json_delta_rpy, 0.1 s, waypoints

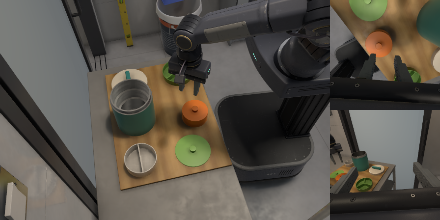R 292 -272 1121, 85 52 -11, 52 -85 0, 110. L 443 232 953, 0 0 -100, 87 -50 0, 36. Base. Camera 531 801 1685, -1 -56 -83, -99 10 -6

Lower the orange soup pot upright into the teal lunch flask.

{"right": {"position": {"x": 0.3, "y": 0.2, "z": 0.0}, "rotation": {"roll": 0.0, "pitch": -0.1, "yaw": 0.0}}, "left": {"position": {"x": -17.9, "y": 1.1, "z": -61.2}, "rotation": {"roll": 0.0, "pitch": -0.1, "yaw": -0.3}}, "base": {"forward": 0.1, "left": -0.4, "turn_left": 0.0}}
